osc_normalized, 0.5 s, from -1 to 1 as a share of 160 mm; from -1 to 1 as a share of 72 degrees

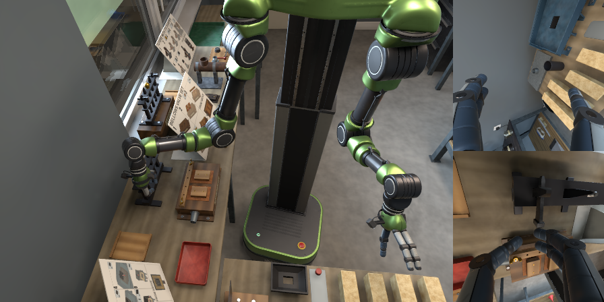R 371 -562 186, -28 -2 -96, -93 -26 27, 18, tips 0 -18 145, 12 17 146, -12 17 146. L 469 358 275, 78 28 -56, -50 -27 -83, 126, tips 0 75 145, 12 -74 147, -12 -74 147. Base. Camera 915 0 1214, -60 -23 -77, -29 96 -6

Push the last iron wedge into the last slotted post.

[0.009, -0.081, 0.000, 0.000, 0.000, 0.000, 0.71, 0.000, 0.000, 0.000, 0.000, 0.000, 0.000, 0.000, 0.000, 0.000, 0.000, 0.000, 0.000, 0.000, 0.000, 0.000, -1.00, 0.000, 0.000, 0.000, 0.000, 0.000, 0.000, 0.000, 0.000, 0.000, 0.000, 0.000, 0.000]
